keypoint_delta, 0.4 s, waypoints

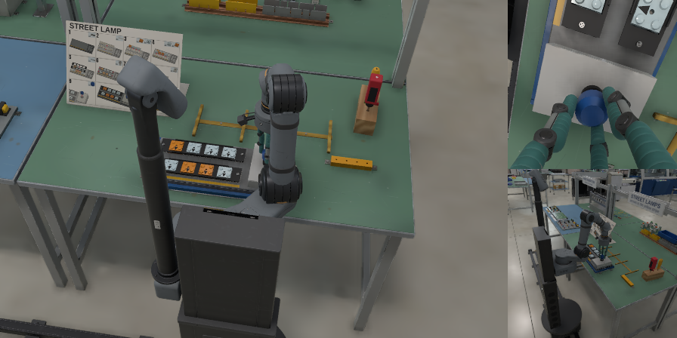R 93 1329 1207, 0 100 -1, -79 1 62, 38. Base. Camera 1453, 3 76 65, 100 -3 0

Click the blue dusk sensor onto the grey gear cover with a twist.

R501505499493501507506500497 B500500500
